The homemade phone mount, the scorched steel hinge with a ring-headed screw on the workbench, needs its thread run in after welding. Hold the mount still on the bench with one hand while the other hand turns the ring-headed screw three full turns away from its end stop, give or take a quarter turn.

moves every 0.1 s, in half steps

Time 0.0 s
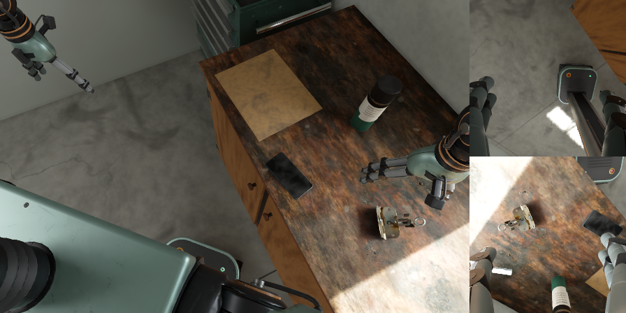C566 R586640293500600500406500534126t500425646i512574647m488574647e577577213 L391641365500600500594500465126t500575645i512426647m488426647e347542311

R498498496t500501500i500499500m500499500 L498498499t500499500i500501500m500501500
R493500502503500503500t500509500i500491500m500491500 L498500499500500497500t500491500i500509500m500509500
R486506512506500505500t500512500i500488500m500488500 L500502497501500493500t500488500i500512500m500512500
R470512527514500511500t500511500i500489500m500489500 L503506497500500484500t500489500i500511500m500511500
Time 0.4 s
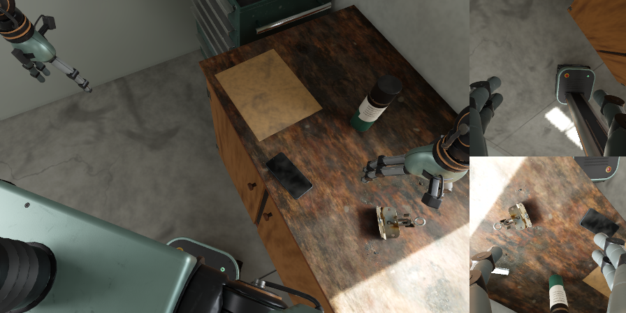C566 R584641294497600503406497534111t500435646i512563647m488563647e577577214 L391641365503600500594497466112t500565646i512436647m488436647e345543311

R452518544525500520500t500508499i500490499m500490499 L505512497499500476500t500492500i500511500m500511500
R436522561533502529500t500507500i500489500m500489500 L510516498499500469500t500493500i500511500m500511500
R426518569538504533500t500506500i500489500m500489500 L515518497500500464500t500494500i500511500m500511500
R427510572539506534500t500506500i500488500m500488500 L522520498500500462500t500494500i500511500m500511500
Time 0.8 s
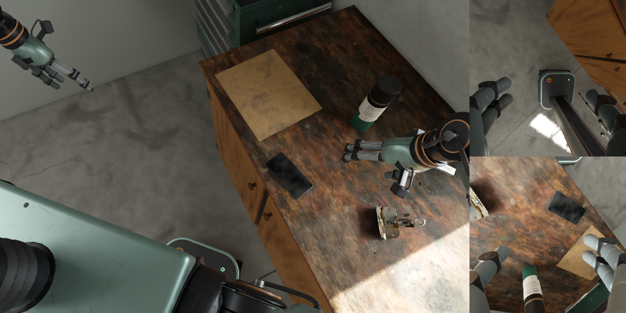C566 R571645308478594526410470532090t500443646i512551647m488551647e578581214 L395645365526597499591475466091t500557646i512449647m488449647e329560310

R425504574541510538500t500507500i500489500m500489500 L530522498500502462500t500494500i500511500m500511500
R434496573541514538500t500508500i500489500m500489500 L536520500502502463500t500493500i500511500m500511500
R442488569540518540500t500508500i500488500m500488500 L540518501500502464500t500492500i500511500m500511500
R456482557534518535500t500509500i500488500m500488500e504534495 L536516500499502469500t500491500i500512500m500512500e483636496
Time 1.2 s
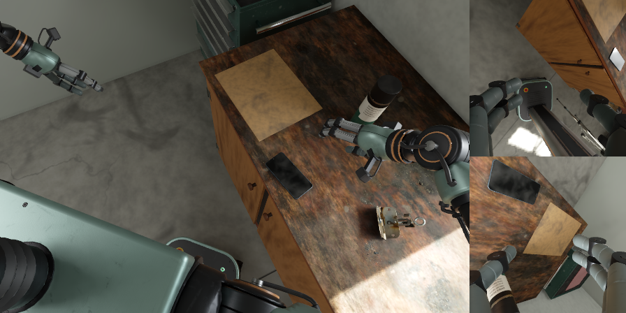C566 R557643324460575553425440528068t500452646i512537647m488537647e579589214 L403649365550587498581453464070t500549646i512462647m488462647e319587309

R468480546527518530500t500509500i500488500m500488500e503554493 L531514499500502474500t500491500i500512500m500512500e498666496
R477482538524518524500t500509500i500489500m500489500e501578493 L531512499501502480500t500491500i500512500m500512500e509650502
R478480536524518524500t500511500i500494500m500494500e502560494 L530510501499500482500t500491500i500506500m500506500
R485476542526524528500t500512500i500496500m500496500e500502497 L540514504498502478500t500489500i500505500m500505500
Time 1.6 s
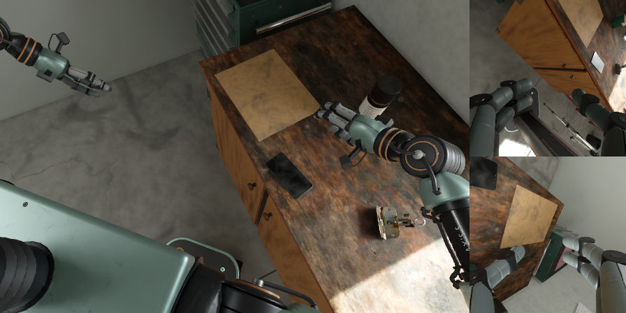C566 R553639332456558568439425525047t500462646i512527647m488527647e580600213 L409651366562579498573442464049t500539646i512473647m488473647e319614309

R493476543526532534500t500512500e500498500 L549522506497504475500t500488500
R505472545527538540500t500507498i500493498m500493498e500504500 L559522509497504475500t500496499i500505499m500505499
R516474538526540538500t500504500i500499500m500499500e499510502 L561524510495504478500t500487496i500511497m500511497
R529484528521542535500i500501500m500501500e499508502 L565524509493506479500t500495499i500503499m500503499
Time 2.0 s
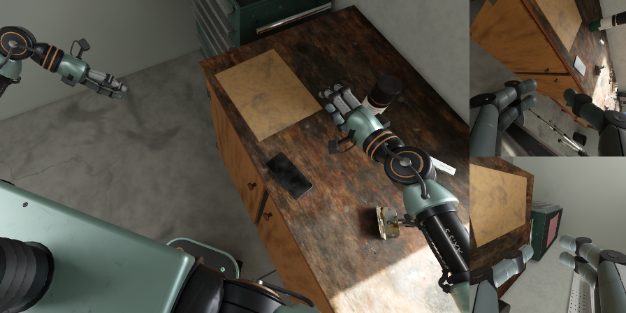C566 R555633343466531589471407521032t500473645i512523646m488523646e580600213 L423656368575565492559428464028t500526644i512480645m488480645e333642311

R535488520518542532500e498518496 L565524509494506482500t500498501i500497501m500497501
R532496511511534524500 L552518506494506488500
R522498502506522515500 L533512504495504493500
R513498497504514508500 L519506502i500498500m500498500
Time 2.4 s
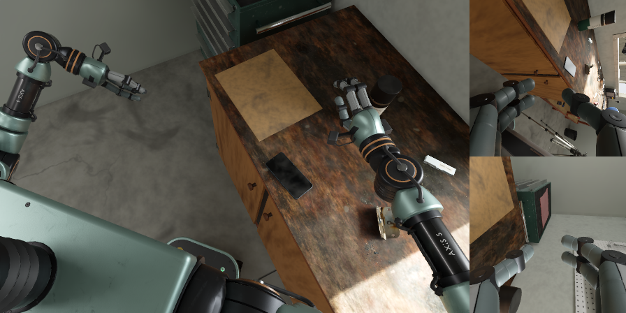C566 R561633346481520596490402519034t500474646i512525647m488525647e579603212 L433660369580559487552422465033t500526646i512476647m488476647e350656313

R511500496502512507500e502502501 L514506501500500497500
R511500496502510507500e502488504 L514506501498502496500
R507496498505508507500e503482505 L516506500
R507494498505508507500 L516504503497502497500
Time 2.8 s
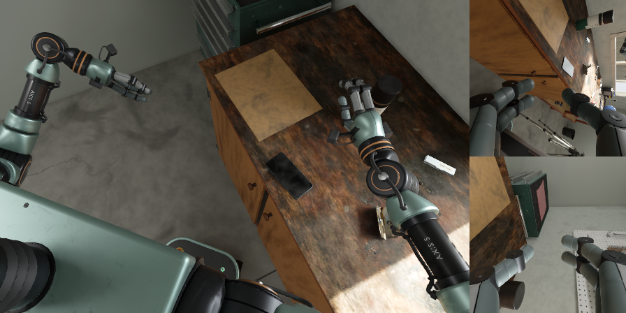C566 R563633346487517598495401516034t500474646i512525647m488525647e579602212 L436661370581557485550420466034t500527646i512475647m488475647e355660313

R508496496502510507500e502492504 L516506503497502497500
R509498495502510507500e502496501 L516504500
R509498495502510507500e502496501 L516504500500502497500
R512500494504512508500e500496503 L520508501498502496500
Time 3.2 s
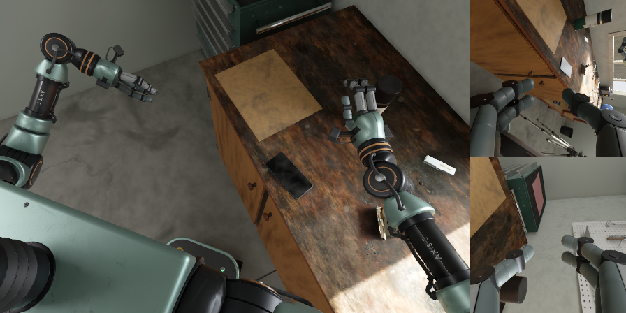C566 R566633346493515599502401515034t500474646i512525647m488525647e580601212 L440662370582555483548419466034t500527646i512475647m488475647e361662314

R529506493505524517500e499496502 L548518508492506494500
R550518486504540527500e503462518 L585530512488510493500
R563532476502550532500e506452525 L611538515486512492500
R563542466499552533500e503454531 L617540514487512494500
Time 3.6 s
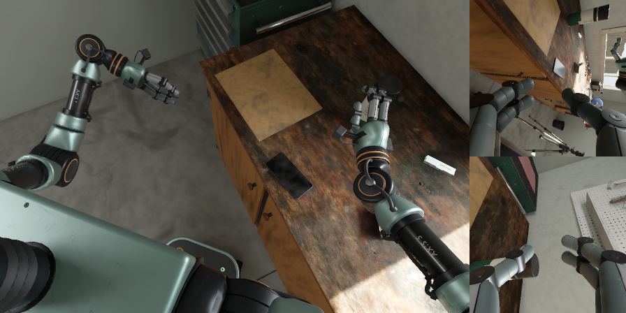C566 R577638343519514597524403509034t500474646i512525647m488525647e580595215 L458669373583549473541414470034t500526646i512475647m488475647e381666317

R562554452495554532500 L616540512487512497500
R556560443492554529500 L615538510487510500500
R548568434487552528500 L615540507489508504500
R538572428483550527500 L613542503494508508500
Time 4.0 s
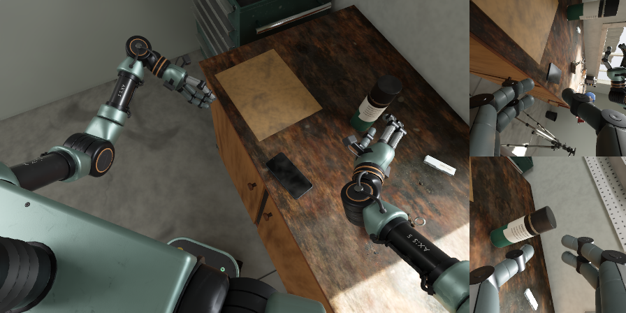C566 R589652331549527583546411502034t500474646i512525647m488525647e581590220 L483678374580546462539411476034t500526646i512475647m488475647e405662322

R530578419480550528500 L603540496497508510500
R522578415477548525500 L587536491500506510500
R510578408474546523500 L563526489499506507500
R501576403471544523500 L539516490501504506500
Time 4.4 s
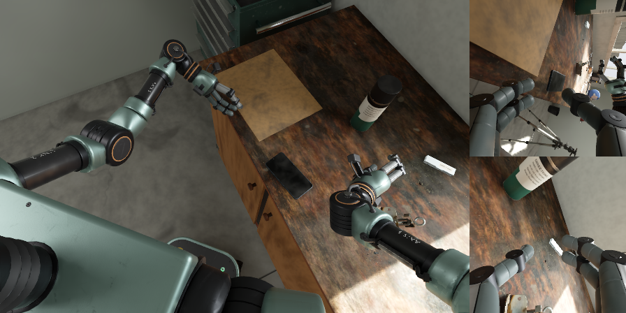C566 R594670312566548557561421497034t500474646i512525647m488525647e581586227 L500685372575550456543413474034t500526646i512475647m488475647e420653326

R491570403471540523500 L515506494
R483564399470538522500 L504500495500500503500
R478556403469534519500
R478546416473528517500
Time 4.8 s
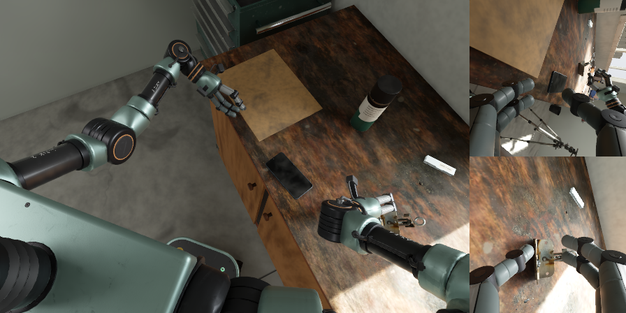C566 R590684292568567529571430496034t500474646i512525647m488525647e581585232 L501686372574552456545414474034t500526646i512475647m488475647e422651326

R480532435480522512500
R485518457487514507500
R491506480492506504500
hold
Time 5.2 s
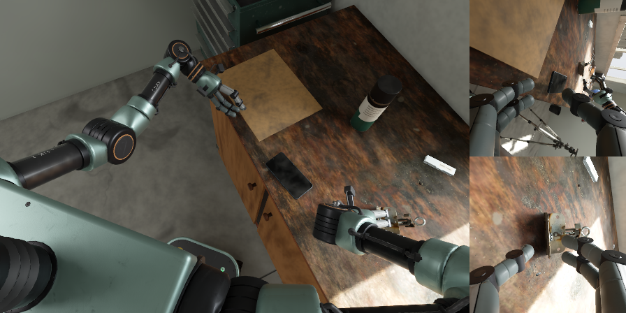C566 R588688285567572517574433495034t500474646i512525647m488525647e581584235 L501686372574552456545414474034t500526646i512475647m488475647e422651326

hold
L497498497
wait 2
R497496497 L496498499
R495494496 L494496498
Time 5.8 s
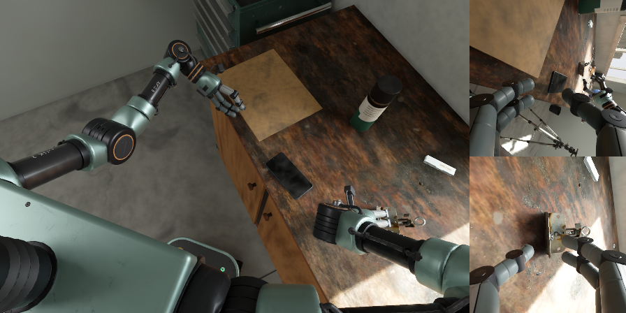C566 R588688284567573517574433495034t500474646i512525647m488525647e581584236 L501686372574552456545414474034t500526646i512475647m488475647e422651326

hold
hold
hold
hold
R500496497
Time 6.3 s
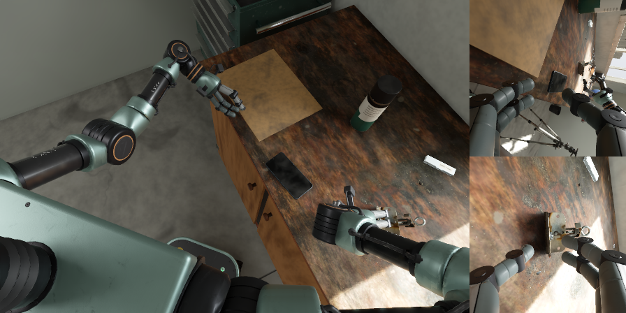C566 R588688284567573517574433495034t500474646i512525647m488525647e581585235 L501686372574552456545414474034t500526646i512475647m488475647e422651326

hold
R503494497
R505492497501500498500
R508492496
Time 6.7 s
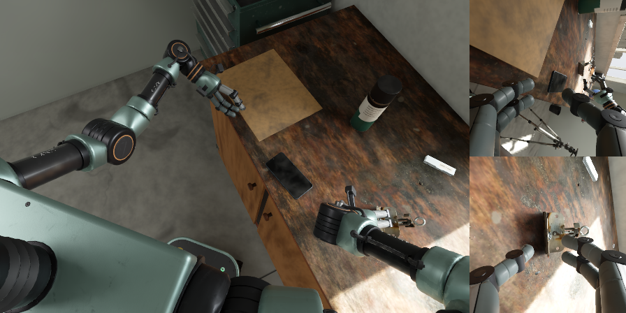C566 R588687284567572517574433495034t500474646i512525647m488525647e581587230 L501686372574552456545414474034t500526646i512475647m488475647e422651326

R508492493503500497500
R508490493
R508492493501500496500
R506492492e492542455
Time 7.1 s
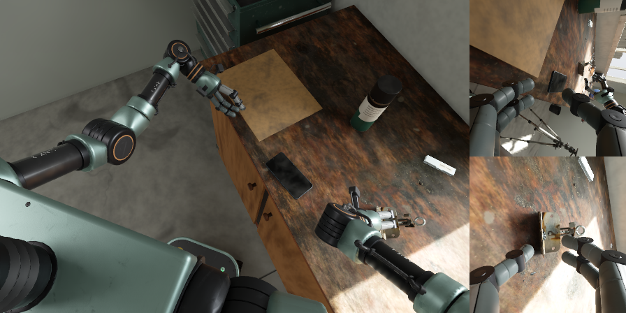C566 R590686283568571517573432494034t500474646i512525647m488525647e581595219 L501686372574552456545414474034t500526646i512475647m488475647e422651326

R504494495e487558443
Re480576435
R498498496e479574447
R495500496e474578453
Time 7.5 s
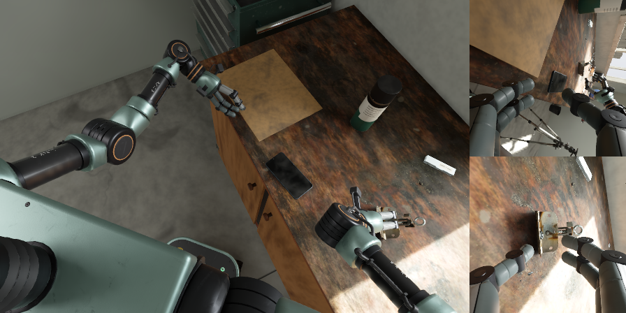C566 R591686283569571517572431495034t500474646i512525647m488525647e577608207 L501686372574552456545414474034t500526646i512475647m488475647e422651326

R493500499500500500500e472574462
R490502502e469574468
R490502502499500502500e469570475
R487504503e469562481
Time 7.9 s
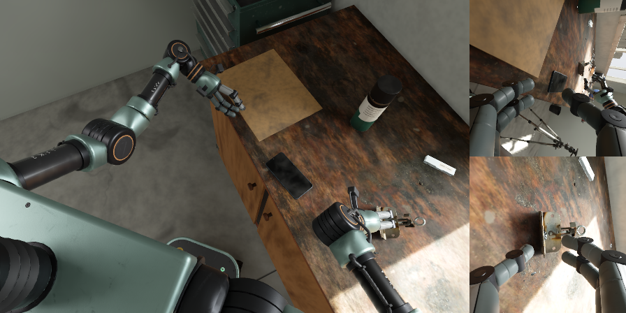C566 R590687284568572517573432495034t500474646i512525647m488525647e572623201 L501686372574552456545414474034t500526646i512475647m488475647e422652326

R489502501500500503500e476554488
R489502501
R493498502
R496498499500500500500
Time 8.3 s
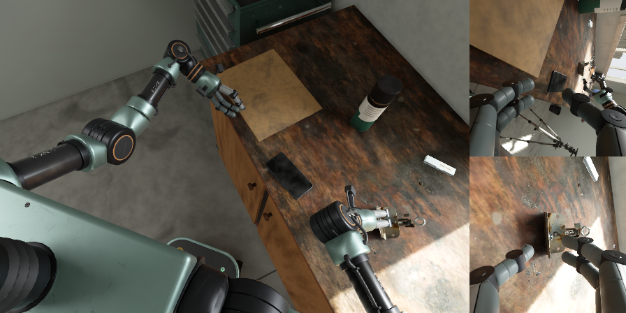C566 R588688285567573517574433495034t500474646i512525647m488525647e567630199 L501686372574552456545414474034t500526646i512475647m488475647e422651326

hold
hold
R503504500t500503500i500498500m500498500
R511512499t500505499
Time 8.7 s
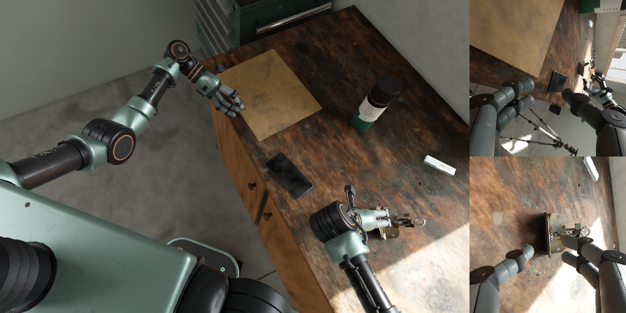C566 R588688285567573516574433495033t500474646i512525647m488525647e567631199 L501686372574552456545414474034t500526646i512475647m488475647e422651326

R522524498t500514495i500490497m500490497
R529534495500498500500t500504499i500498500m500498500
R532538498t500511497i500492498m500492498
R534536502t500498502i500500501m500500501
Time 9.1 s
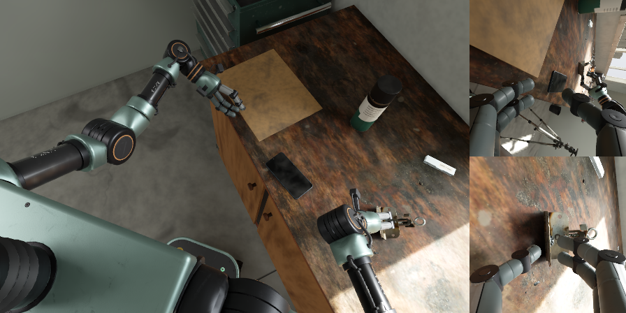C566 R594695284567573517574433496019t500483643i512519646m488519646e565634198 L501686372574552456545414474034t500526646i512475647m488475647e422651326

R527530504t500501500i500498500m500498500
R520522503t500508497i500492498m500492498
R513514503t500500501i500500501m500500501
R506506502t500504499i500496499m500496499
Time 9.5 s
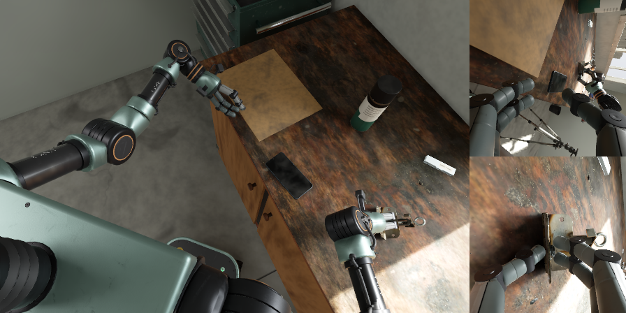C566 R600700286567573517574433496008t500489642i512514645m488514645e561641198 L501686372574552456545414474034t500526646i512475647m488475647e422651326

R501502498t500492503i500504502m500504502
hold
hold
Rt500503501i500497501m500497501
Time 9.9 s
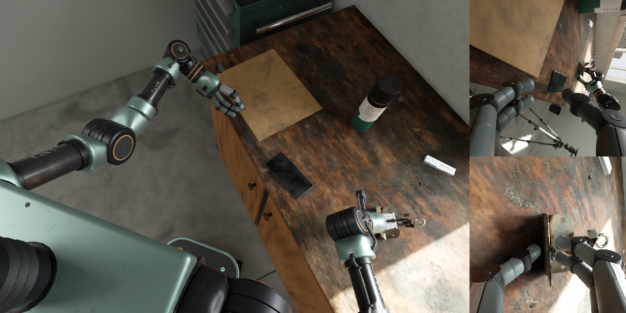C566 R600701286566573517574433496018t500482645i512518647m488517646e560641198 L501686372574552456545414474034t500526646i512475647m488475647e422651326

Rt500504500i500495500m500495500
Rt500505500i500494500m500495500
Rt500505500i500494500m500494500
Ri500494500m500495500
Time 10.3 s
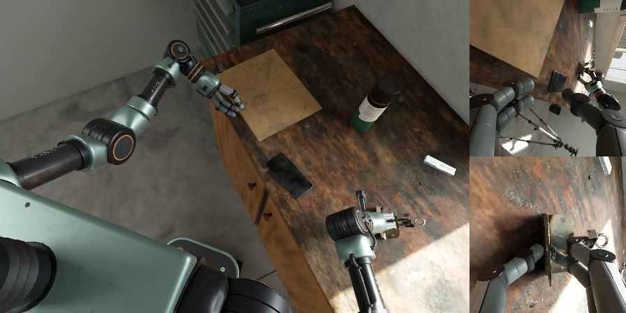C566 R600701286566573517574433496008t500487645i512512647m488512647e560641198 L501686372574552456545414474034t500526646i512475647m488475647e422651326

Rt500505500i500494500m500494500
Rt500505500i500499499m500494500
Rt500505500
Rt500505498i500493497m500496498
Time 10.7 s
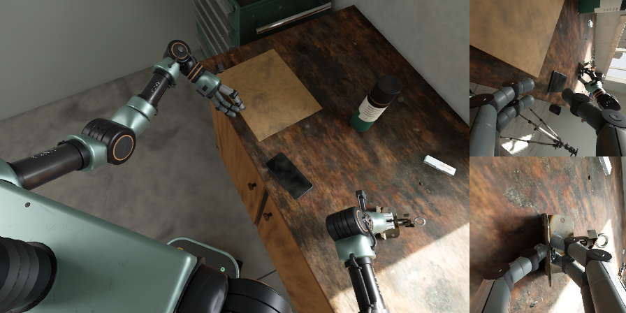C566 R600701286566573517574433496001t500491646i512511647m488507648e560641198 L501686372574552456545414474034t500526646i512475647m488475647e422651326

Rt500515491i500483493m500487493
R498498499t500525484i500475488m500479488
Rt500527482i500476488m500478487
hold
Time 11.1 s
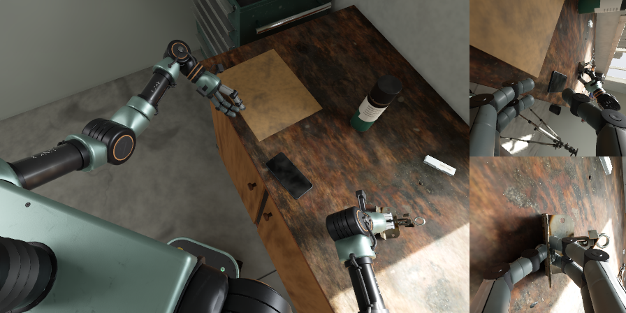C566 R600701286566573517574433496000t500493644i512506646m488506646e560641198 L501686372574552456545414474034t500526646i512475647m488475647e422651326

hold
R497488497m500478487
R496480499
R496476499 L498498496
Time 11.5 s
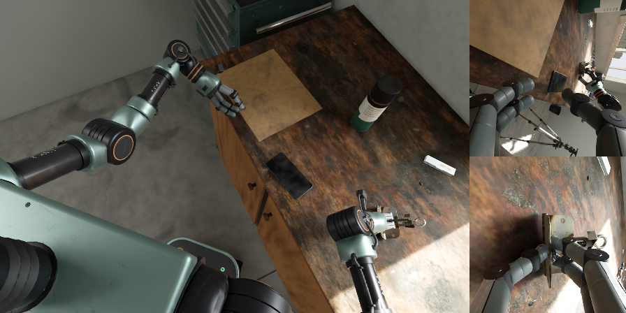C566 R600700286566573517574433496000t500493644i512507646m488506646e562639198 L501686372574552456545414474034t500526646i512475647m488475647e422651326

R493474502501498498500
R479464517501492498500 L501500496
R462460531500486500500
R446468549498480499500t500524485i500476486m500477487 L501500496
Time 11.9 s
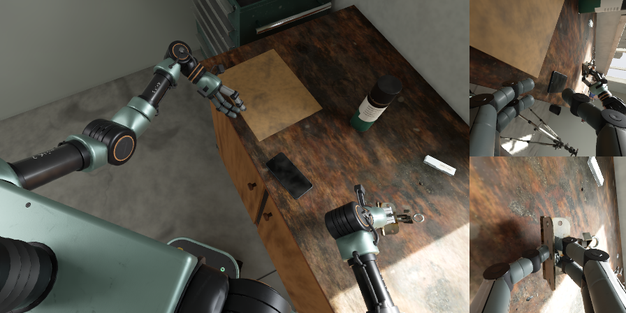C566 R596694289565573521574433499000t500495643i512508647m488507646e564636199 L501686371574552456545414474034t500526646i512475647m488475647e422651326

R436486557498474499500
R426494566501464498500t500523486i500475486 L499500494
R424494569501456498500 L500498497
R424494569501446498500 L501500496
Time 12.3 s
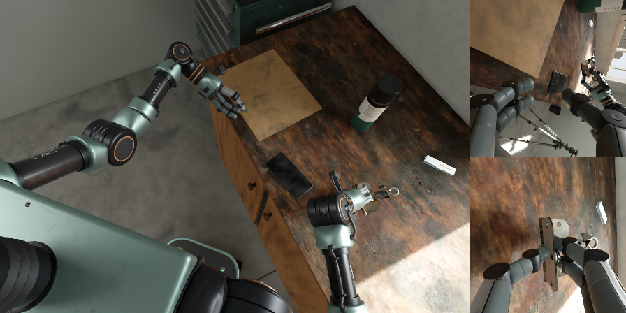C566 R584693301560573533573433514000t500495643i512508647m488507646e549657203 L502686371574552456545414474034t500526646i512475647m488475647e423652325

R431496563500442500500 L501498496
R436496557500440500500 L502500494
R443496552500438500500
R451496545501438498500 L500500497
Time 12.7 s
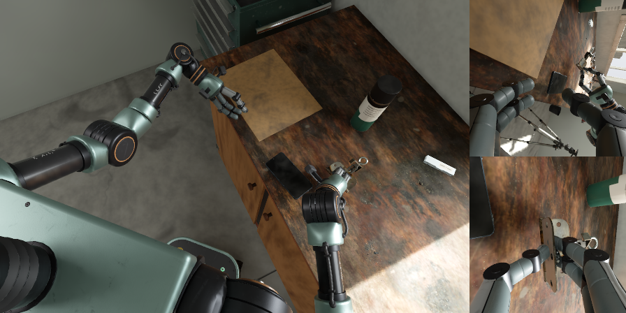C566 R569692316540573556559433545000t500495643i512508647m488507646e545660205 L503687370574552456545414474034t500526646i512475647m488475647e423652325

R455496541502438501500t500522487m500476486 L500500497501500498500
R457496537502440501500 L501500496
R460496537500438500500 L501500496
R465496534500440500500
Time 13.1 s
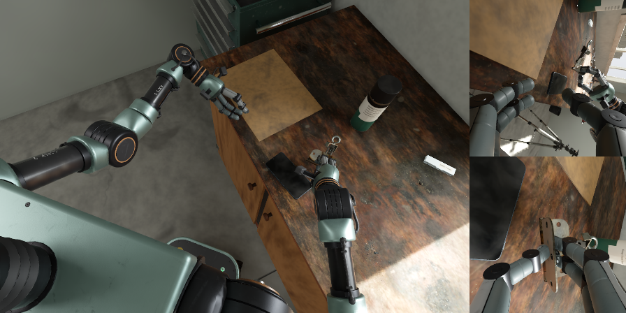C566 R560692325513573567535433566000t500495643i512508647m488507646e550657207 L503687370574551456544414474034t500526646i512475647m488475647e423652325

R468496533500440500500 L500500497
R468496533500438500500 L501500496
R468496533500438500500
R471496530500440500500 L499500494
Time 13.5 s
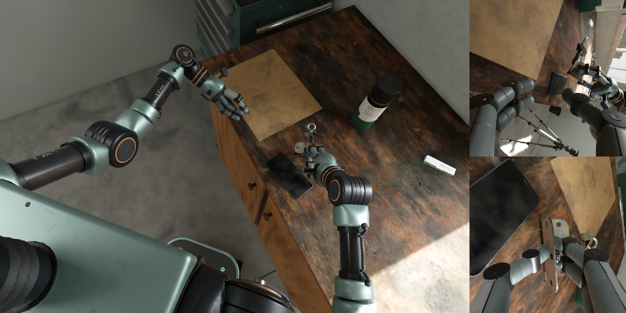C566 R553692333483573566504433574000t500495643i512508647m488507646e552659216 L504688370574551456544414474034t500526646i512475647m488475647e424652324

R468496531500440500500
R468496531500440500500t500522488i500474485m500475486 L501500496
R469496532500438500500
R472496531501440498500 L501498496500502500500
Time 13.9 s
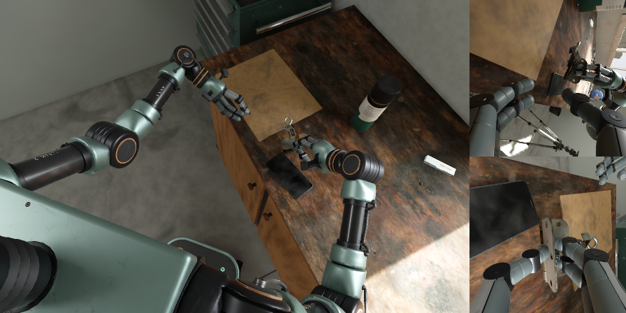C566 R547692339457573553473433570000t500495643i512507647m488506646e548665234 L505688369574551456544414474034t500526646i512475647m488475647e424652324

R471496530501440498500 L501498496
R469498532500440500500 L501500496
R471502530500442500500 L499500494
R473512527501448498500 L499498494
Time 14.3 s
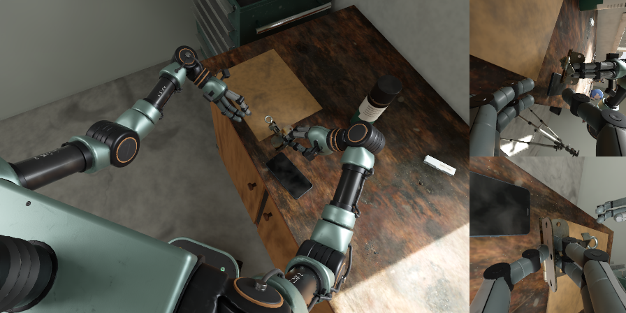C566 R541693346438572531447433552000t500494644i512507647m488506647e543664257 L505688369573552456544414473034t500526646i512475647m488475647e425652324

R475520521501456498500 L499498494
R484524510500472500500 L501500496
R492520504500486500500 L502500494
R497518500
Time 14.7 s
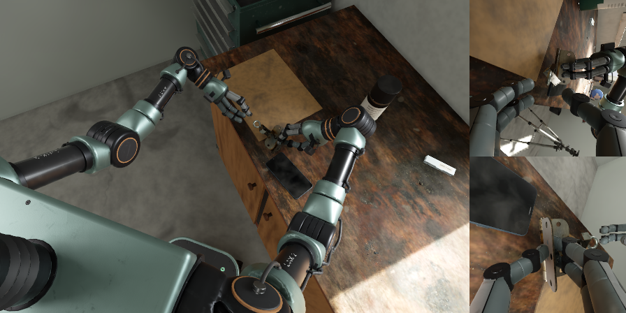C566 R538697349433572516437433539000t500494644i512507647m488506647e539660269 L506689369573551456544414474034t500526646i512475647m488475647e425652324

R498514499 L499498494
R500510497 L499500494
R498508499
R498504499 L500498497
